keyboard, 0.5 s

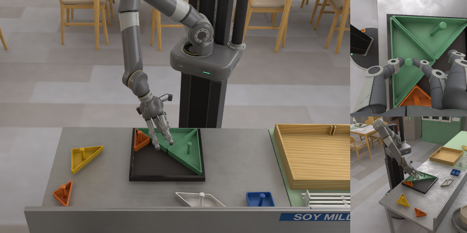R 2 1234 1457, 48 87 -11, -6 -9 -99, 18, tips 0 -23 176, 30 104 172, 0 18 178, -30 113 167. Base. Camera 1301, 2 62 78, 100 -3 0

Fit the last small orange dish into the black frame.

> a1 r21 s1 j1 z24 thumb 0 -7 0 index 0 18 -14 middle 0 9 0 ring 0 8 -6
